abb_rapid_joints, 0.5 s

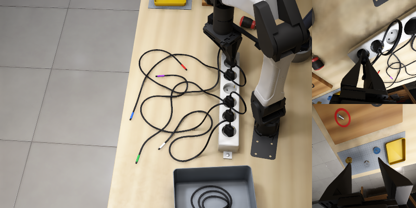R joints 0 28 72 83 89 -1, 398 -296 967, -5 2 -100, -2 100 3, 75. L joints 52 0 115 66 90 14, 189 120 926, -2 1 -100, 61 79 0, 13. Camera 147 1047 2074, 17 -52 -83, -97 -22 -6
T_ROB_R: MoveAbsJ [0.1,27.5,71.8,83.3,88.6,-1.0], vmax, fine, tool0;
T_ROB_R: g_MoveTo 75.0;
T_ROB_L: MoveAbsJ [51.5,0.4,114.6,66.1,89.6,13.6], vmax, fine, tool0;
T_ROB_L: g_MoveTo 13.0;

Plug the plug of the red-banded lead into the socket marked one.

T_ROB_L: MoveAbsJ [51.2,0.8,117.7,62.4,89.1,13.2], vmax, fine, tool0;
T_ROB_L: g_MoveTo 3.0;
